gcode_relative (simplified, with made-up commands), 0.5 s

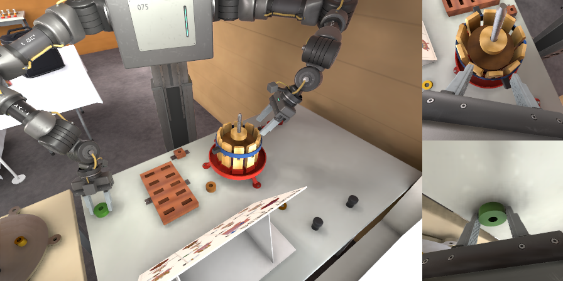R 514 -325 16, 42 0 -91, 0 100 0, 47. L 445 269 196, -15 -56 -82, -97 26 0, 70. Base. Camera 1011 -44 669, -74 16 -65, 24 97 -3

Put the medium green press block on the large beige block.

T1 G91 G1 X0.0 Y-0.2 Z0.6 A0.0 B0.0 C0.0 S36.9
T2 G91 G1 X9.9 Y70.6 Z-43.5 A-0.2 B0.0 C0.0 S69.5
